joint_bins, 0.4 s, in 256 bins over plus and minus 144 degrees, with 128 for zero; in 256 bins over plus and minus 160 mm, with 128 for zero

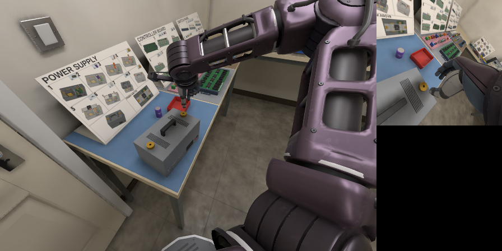R joints 143 46 -141 119 79 -75 105, 481 -247 181, 0 1 -100, 76 -65 0, 29, tips 13 18 105, 20 61 106, 5 60 105, -8 34 56, -18 33 50. Torso joints 600. Base. Head -31 46. Camera 120 -44 483, 60 -36 -72, -51 -86 0

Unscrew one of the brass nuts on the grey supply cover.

123 122 128 126 130 124 142 94 128 128 128 128 128 128 128 128 128 128 128 128 128 128 128 128 128 128 128 128 128
